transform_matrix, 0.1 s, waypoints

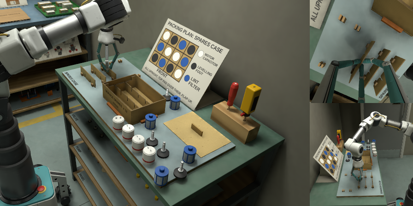R 510 139 50, 0 0 -100, -99 -16 0, 7, tips 0 -9 200, 8 5 200, -9 5 200. Base. Camera 111 -1102 764, 39 72 -57, 90 -44 7
matrix: 0.159 -0.987 0.000 0.510 -0.987 -0.159 -0.003 0.139 0.003 0.001 -1.000 0.050; gripper: 0.007; thumb: 0.000 -0.009 0.200; index: 0.008 0.005 0.200; middle: -0.009 0.005 0.200
base: 0.000 0.000 0.000

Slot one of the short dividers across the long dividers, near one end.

matrix: 0.166 -0.986 -0.002 0.510 -0.986 -0.166 -0.006 0.139 0.006 0.003 -1.000 0.050; gripper: 0.000; thumb: 0.000 -0.010 0.200; index: 0.004 0.002 0.200; middle: -0.005 0.002 0.200
base: 0.000 -0.001 0.000
